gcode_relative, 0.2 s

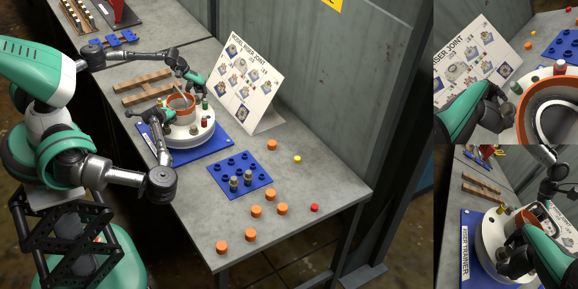R 452 20 952, 12 6 -99, 62 77 13, 23, tips 15 19 124, 14 70 125, 6 43 74, -10 41 66, -21 39 60. L 649 126 956, -11 -7 -99, -94 34 8, 21, tips 13 -23 124, 15 -73 126, 6 -43 74, -10 -40 67, -22 -39 60. Base. Camera -21 -1309 2220, 34 63 -70, 88 -48 -1

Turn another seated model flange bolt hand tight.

T1 G91 G1 X-22.9 Y-11.0 Z0.3 A0.0 B0.0 C0.0 S24.6
T1 M100 (index) -0.5 2.7 0.3
T2 G91 G1 X17.6 Y-17.4 Z-0.1 A0.0 B0.0 C0.0 S22.2
M100 (base) -0.2 0.3 0.0
